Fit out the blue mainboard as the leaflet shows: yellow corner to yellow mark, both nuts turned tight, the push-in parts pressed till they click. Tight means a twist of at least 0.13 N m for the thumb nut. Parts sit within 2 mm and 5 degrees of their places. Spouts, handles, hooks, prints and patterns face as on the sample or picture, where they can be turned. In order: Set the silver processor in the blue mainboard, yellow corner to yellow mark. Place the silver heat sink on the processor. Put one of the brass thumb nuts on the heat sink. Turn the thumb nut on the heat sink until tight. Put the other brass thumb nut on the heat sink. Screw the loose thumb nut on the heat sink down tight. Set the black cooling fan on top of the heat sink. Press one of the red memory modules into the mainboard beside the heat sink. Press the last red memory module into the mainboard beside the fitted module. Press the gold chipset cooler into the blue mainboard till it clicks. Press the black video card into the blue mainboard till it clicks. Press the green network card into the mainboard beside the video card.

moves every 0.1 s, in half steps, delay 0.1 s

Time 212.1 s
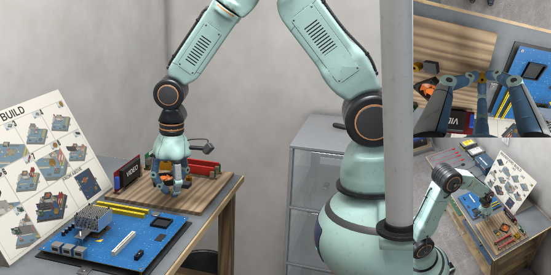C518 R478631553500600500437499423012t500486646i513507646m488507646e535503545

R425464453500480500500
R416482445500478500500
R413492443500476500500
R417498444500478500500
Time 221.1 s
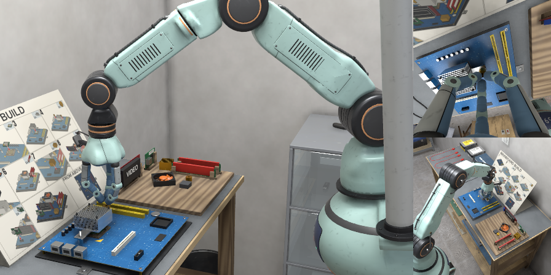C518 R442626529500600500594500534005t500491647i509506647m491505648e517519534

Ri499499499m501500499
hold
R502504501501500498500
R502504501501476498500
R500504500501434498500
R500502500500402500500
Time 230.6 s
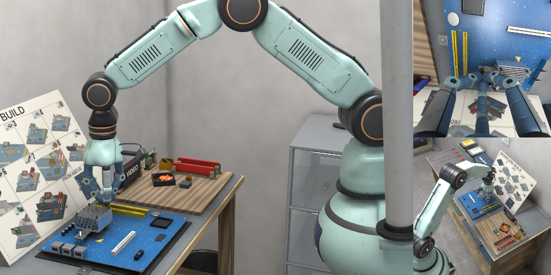C518 R442627529500600500439500421003t500491647i508505647m492505647e517519534

R500500500502392501500
R500500500500390500500
R500500500501390498500
R500500500503390500500
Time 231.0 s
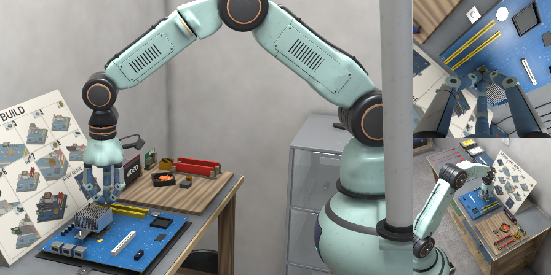C518 R442627529499600500505500400003t500491647i508505647m492505647e517519534

R500500500502390501500
R500500500502390501500
R500500500503390500500
R500506500501414498500
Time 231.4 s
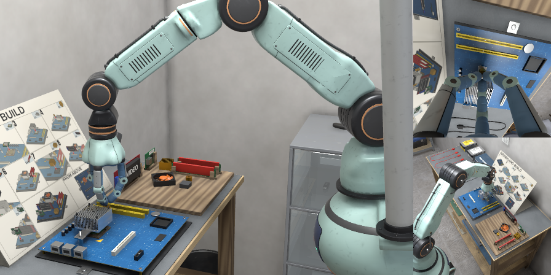C518 R442627529499600500576500435003t500491647i508505647m492505647e517519534

R500514500500456500500
R500518500
R502518501
R500518500500526500500
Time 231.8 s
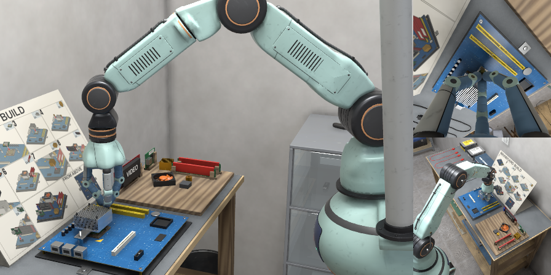C518 R442628529499600500598501480003t500491647i508504647m492505647e517520534

R500518500498570499500
R499518502498600499500i500502501
R499518502498610499500
R497518500498612499500i500503501m499501501
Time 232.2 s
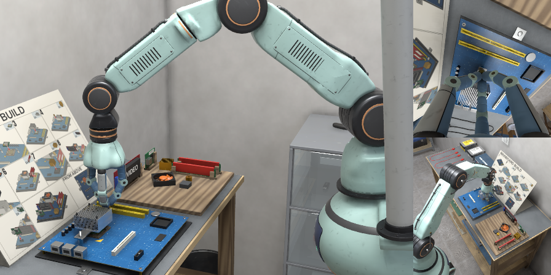C518 R443629529499600499581500441002t500491647i508503646m492504646e516520534

R497516500500612500500
R499516502500612500500i500503502
R500516500498612499500i499503502m498501502
R500516500498612499500
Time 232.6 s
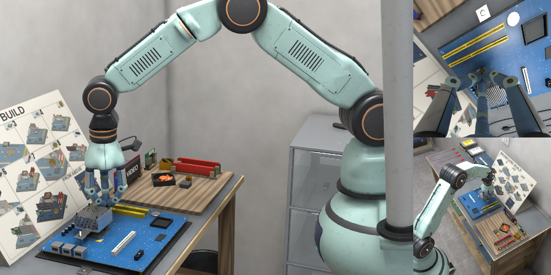C518 R443629529499600500523500403002t500491647i509504646m493505646e516520534

R499516502498612499500i500504502
R499518502498612499500
R499518502498614499500
R499518502498614499500i500505502m498501502
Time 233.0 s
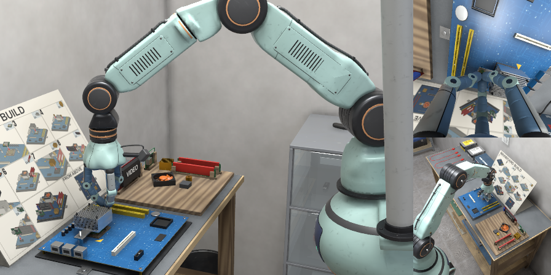C518 R443629529499600499445499417002t500491647i508503646m492505646e516520534

R499516502498612499500
R499516502498612499500
R499518502498612499500i500506502
R502518501498614499500m497502502
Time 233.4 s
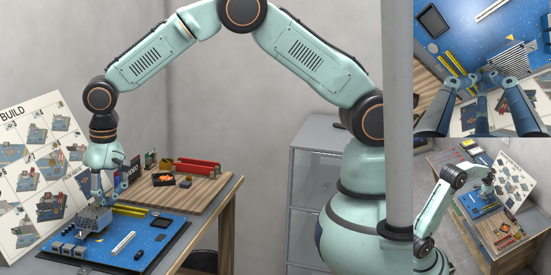C518 R442629529499600499400499493002t500491647i508503646m493504646e516520534

R502516501498612499500
R500516500498612499500i500507502
R500518500498612499500m496502502
R500516500498612499500
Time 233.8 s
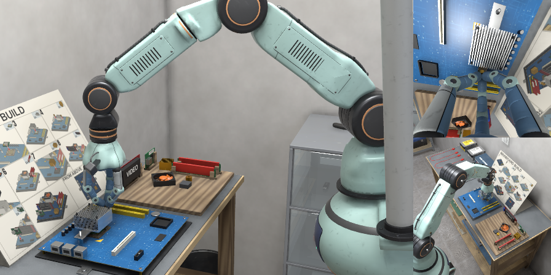C518 R442629529499600500427499569002t500491647i508504646m493504646e517520534

R502516501498612499500i501507503m496502503
R502516501498612499500
R502516501498614499500
R502518501497614497500
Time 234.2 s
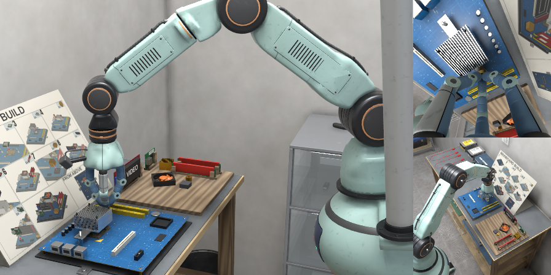C518 R442629529499600500499500600002t500491647i508504647m492505646e516520534

R502518501497612500500
R502518501498612499500
R503518500498612499500i502508502m496502503
R501512498498588499500
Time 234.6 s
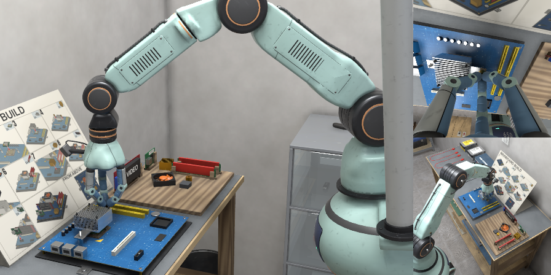C518 R442629529499600500573501568002t500491647i507504647m492505646e516520534

R501502498498544499500m495502503
R502494501i502507502
R502488501500504500500i502502501
R500488500i500495499m500500499
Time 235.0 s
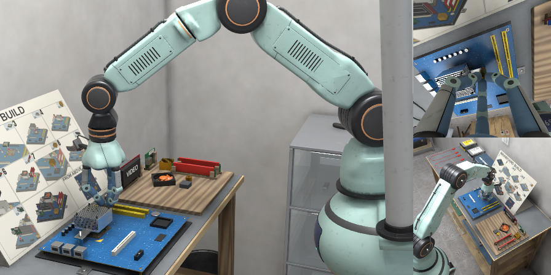C518 R442628529500600500594500535006t500491647i508510648m492505648e517520534

Ri499494498m503499498
R500498500
Rm502499499
hold
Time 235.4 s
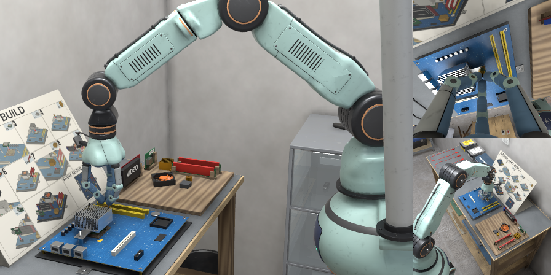C518 R442626529500600500594500534005t500491647i509506647m490506648e517519534

R500502500i500499500
R498504499
R498504499500476500500
R501502498501432498500
R503500500501400498500
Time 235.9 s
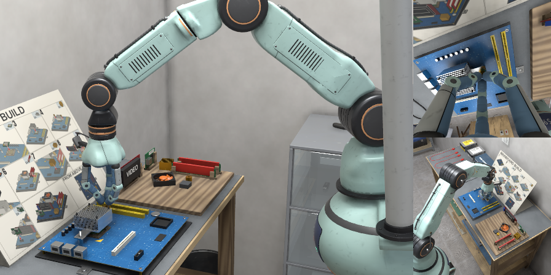C518 R442627529499600500592501540003t500491647i508505647m491505647e517519534

R500500500500392500500
R500500500500390500500
R500502500502390501500
R500502500503390500500
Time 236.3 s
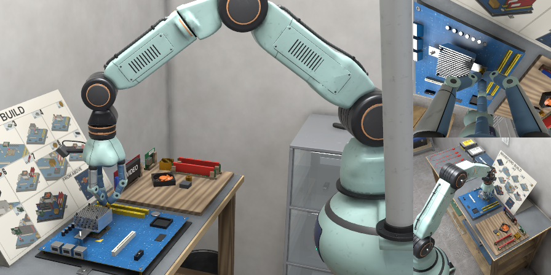C518 R443627529500600500538500593003t500491647i508505647m491505647e517519534

R500500500501390498500
R500500500500390500500
R500500500500390500500
R500500500501390498500
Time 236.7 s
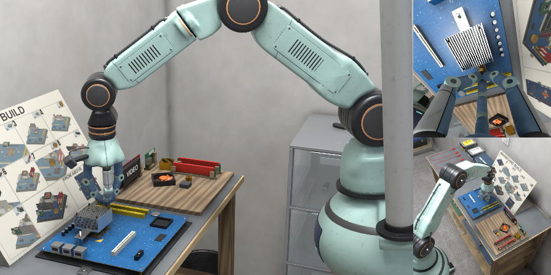C518 R442627529500600500467500595003t500491647i508505647m491505647e517519534

R500500500501390498500
R500502500500390500500
R500500500502390501500
R500500500502390501500
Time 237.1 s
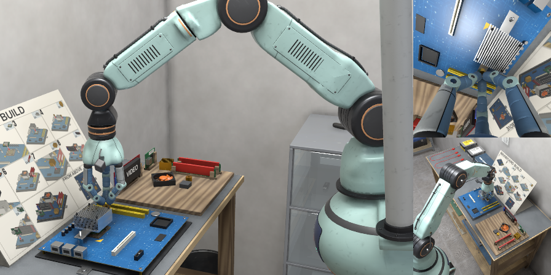C518 R442627529500600500405500531003t500491647i508505647m491505647e517519534

R500500500501390498500
R500500500501392498500
R500500500500390500500
R500500500500390500500
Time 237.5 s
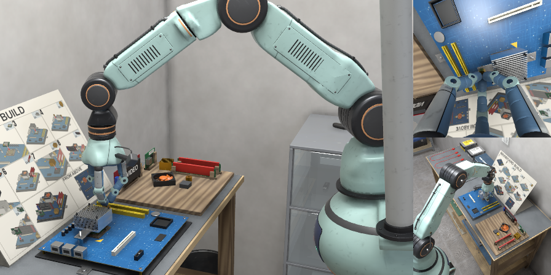C518 R442627529500600500412500453003t500491647i508505647m491505647e517519534

R500500500502390501500
R500500500502390501500
R500500500503390500500
R500500500503390500500
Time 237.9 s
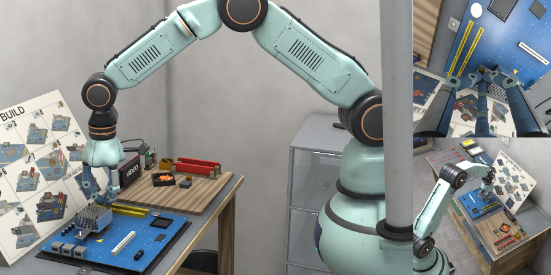C518 R442627529500600500475500403003t500491647i508505647m491505647e517519534

R500500500501390498500
R500500500500390500500
R500502500500390500500
R500500500502390501500
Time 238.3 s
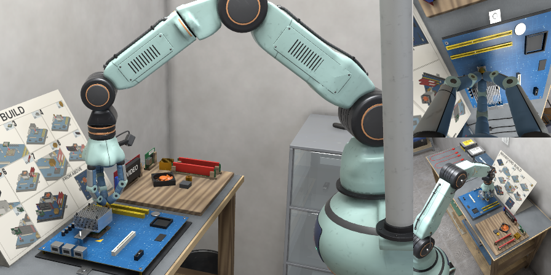C518 R442627529500600500544500410003t500491647i508505647m491505647e517519534

R500500500502392501500
R500504500500414500500
R500514500501458498500
R500518500500490500500
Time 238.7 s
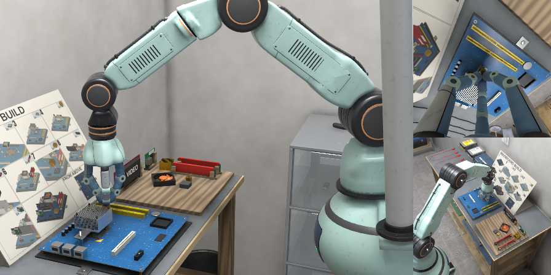C518 R442627529500600499597500475003t500491647i508505647m491505647e517519534

R500518500
R500518500500524500500
R498516499500568500500m501500499
R498516499498600499500
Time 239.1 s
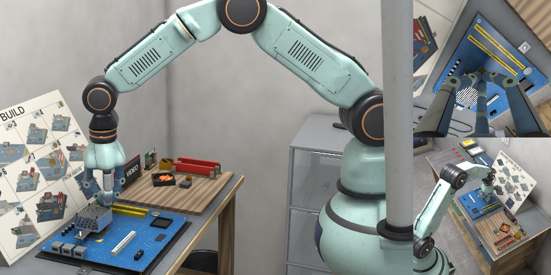C518 R443629529500600500596500473003t500491647i508504645m491505647e516520534

R498516499498610499500i501501502
R498516499500612500500i501502502m502500499
R498516499500612500500
R497516500498612499500i501503503m501498500
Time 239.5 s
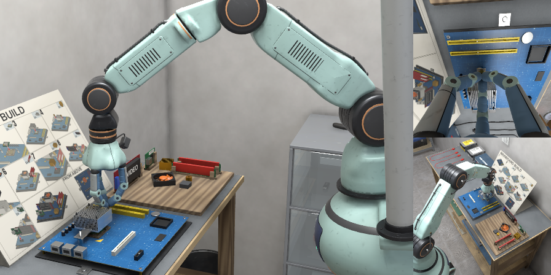C518 R443629529500600500551500414003t500491646i508503645m492506647e516520534

R497516500498612499500i501504503
R497516500500612500500
R499516502500612500500i502505503m501498499
R499516502498612499500
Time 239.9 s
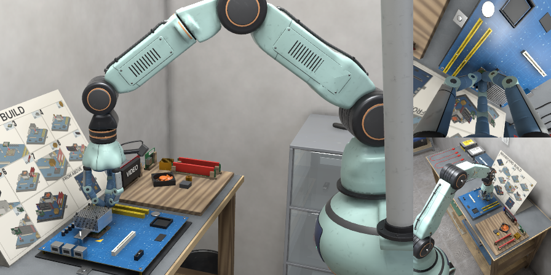C518 R443629529500600500473500404002t500491647i508503645m492506647e516520534

R499516502498612499500i502506504m501497499
R499516502498612499500
R500516503498612499500i503507504
R500516503498612499500m502497499
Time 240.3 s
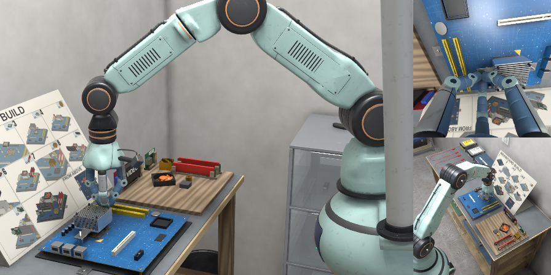C518 R442629529500600499411499454002t500491647i507502646m491505647e516520534

R500516503501612498500i504508504
R502516501501614498500
R502516501498612499500i504509504
R502516501498612499500m502496498
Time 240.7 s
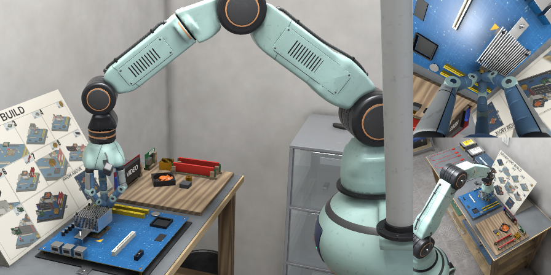C518 R442629529499600500406499534002t500490647i507503646m491506647e516520534

R502516501498612499500i505509505
R502516501498612499500i505510505m503496498
R503516500498612499500m503495498
R503516500498612499500
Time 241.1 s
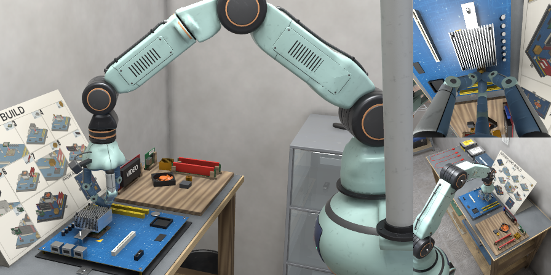C518 R442629529499600500460500592003t500490647i507503646m491506647e516520534

R503516500497612497500i506510505
R503516500497612497500i506511505
R501516498498612499500m503494498
R501516498498612499500m504494497
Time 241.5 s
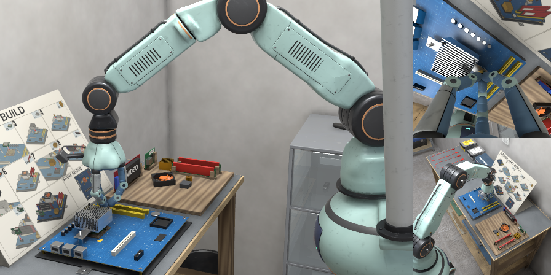C518 R442629529499600500540501592003t500490647i507504646m491506647e516520534

R501516498498612499500i507511505
R501510498498588499500
R501500498498544499500
R500492500498514499500i507511505m504494497
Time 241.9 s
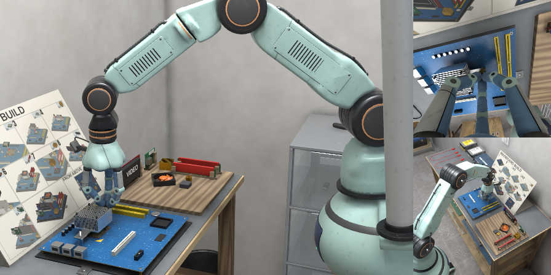C518 R442629529499600500592500540003t500490647i507504646m491505647e516520534

R502488501i507509504m503497498
R500488500i499496498m500502500
R500494500i495492496m499503501
Ri495492496
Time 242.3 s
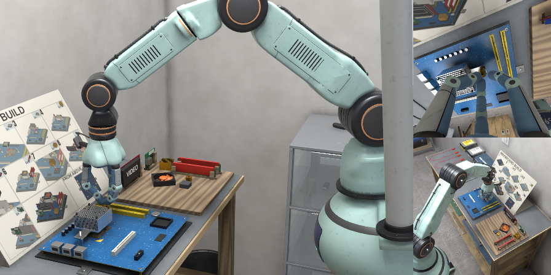C518 R443627529500600500594500534009t500490647i514514651m493502646e517519534

hold
hold
R500502500
R500504500500492500500
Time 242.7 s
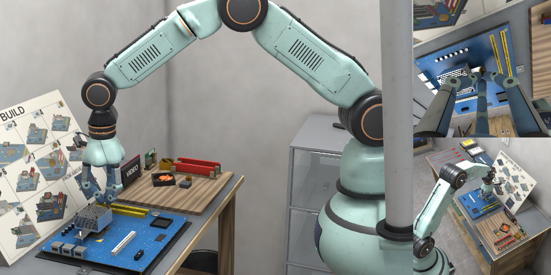C518 R442626529500600500594500534003t500491647i509506647m492504646e517519534

R500504500501454498500
R500502500501414498500
R501502498500396500500
R501502498500392500500
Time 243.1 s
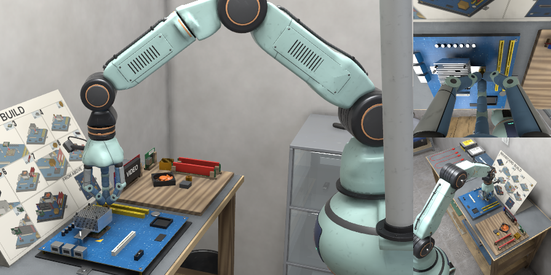C518 R442627529500600500578500563003t500491647i509505647m492504646e517520534

R500500500500390500500
R500500500500388500500
R500500500502390501500
R500500500502392501500
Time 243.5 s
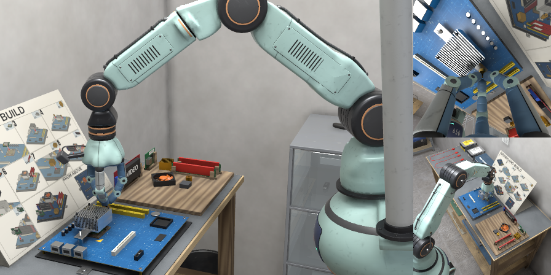C518 R442627529500600500497500600003t500491647i509505647m492504646e517519534

R500500500501392498500
R500500500501390498500
R500502500500390500500
R500500500500390500500
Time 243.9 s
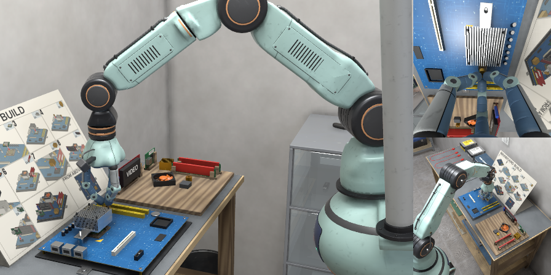C518 R442627529500600500425500566003t500491647i509505647m492504646e517519534

R500500500501392498500
R500500500503392500500
R500502500500390500500
R500500500500388500500
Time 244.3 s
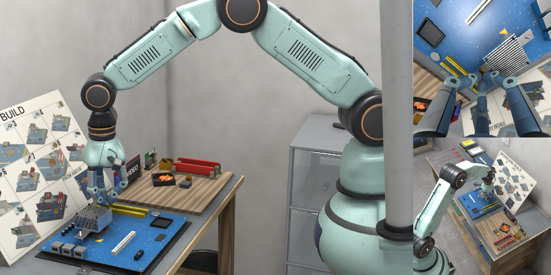C518 R442627529500600500400500491003t500491647i509505647m492504646e517519534

R500500500500390500500
R500500500502390501500
R500500500503390500500
R500500500501390498500
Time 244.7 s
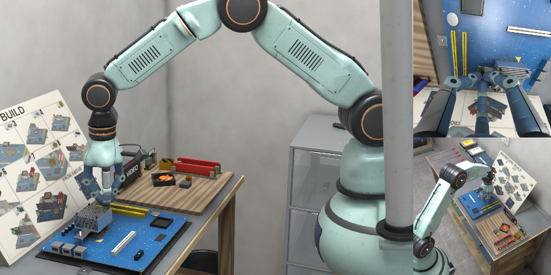C518 R442627529500600500430500428003t500491647i509505647m492504646e517519534

R500500500501390498500
R500500500500390500500
R500500500500392500500
R500500500502390501500
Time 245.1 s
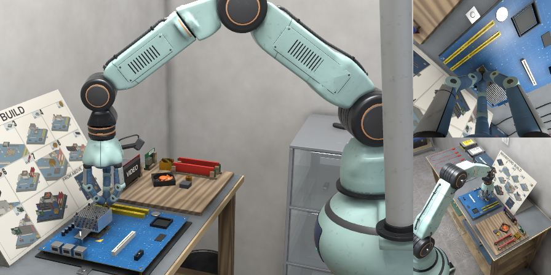C518 R442627529500600500505500400003t500491647i509505647m492504646e517519534

R500500500502390501500
R500500500500390500500
R500500500501390498500
R500502500503398500500
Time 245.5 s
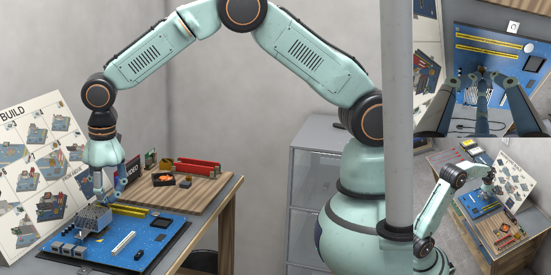C518 R442627529500600500583499444003t500491647i509505647m492504646e517519534

R500510500500436500500
R500516500500476500500
R500518500
R500516500500508500500
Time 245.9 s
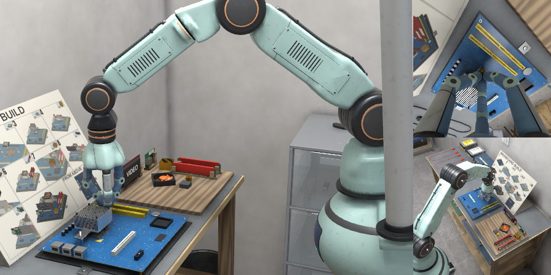C518 R442629529500600500598500480003t500491647i509506647m492504646e516520534

R502516501500546500500i499499500
R500516503500588500500i498499500
R499516502498608499500i498500500m498501502
R499516502498612499500
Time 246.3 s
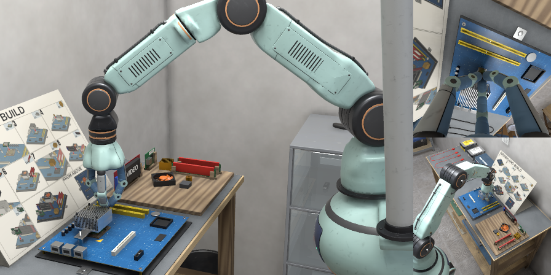C518 R443629529500600500581500442002t500491646i509504647m493504645e516520534

R499516502500612500500i498501500m497501503
R500516500500610500500
R500516500498612499500t500499500m497501503
R500516503498614499500i497501499m496502503
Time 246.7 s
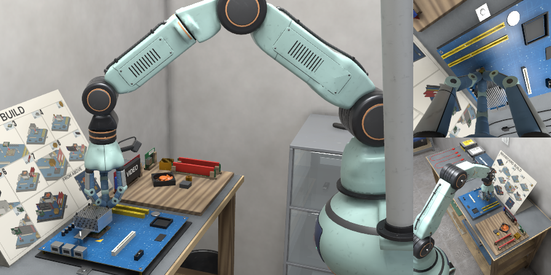C518 R442629529499600500513500401002t500491646i509504647m493504645e516520534

R500516503498614499500i497502500
R502516501500612497500t500500501m495502504
R502516501500612497500m495503504
R502516501498612499500i497502500
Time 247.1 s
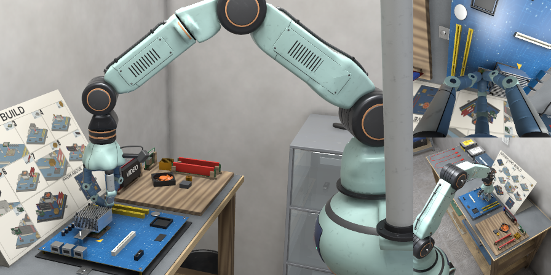C518 R442629529500600500436500423002t500490647i509504647m493504646e516520534

R502516501498612499500i496502499m494503504
R502516501498612499500
R500516500500612497500t500499500
R500518500500612497500
